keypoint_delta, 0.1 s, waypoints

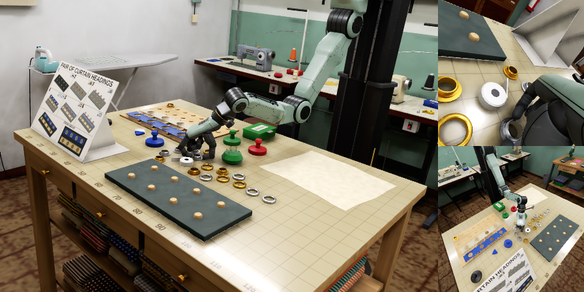R -38 596 1334, 0 100 0, -100 0 8, 23, tips 23 27 129, 23 84 131, 8 54 75, -14 52 67. Base. Camera 595, 3 37 93, 100 -7 0

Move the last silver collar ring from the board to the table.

R500499500504499499495499500t500499500i500501500m500499501r500499501 B500500500
